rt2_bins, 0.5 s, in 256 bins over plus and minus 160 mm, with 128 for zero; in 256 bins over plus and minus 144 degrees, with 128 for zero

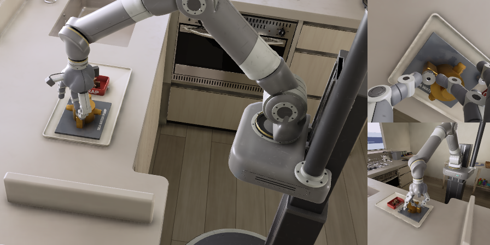R 676 40 89, 0 0 -100, 71 -71 0, 24, tips 0 -24 175, 30 94 176, 0 23 178, -30 95 176. Camera 110 1155 1150, 15 -74 -66, -95 -29 11

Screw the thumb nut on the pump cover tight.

0 128 128 131 128 128 178 212 128 128 128 128 130 127 128 128 128 128 130 127
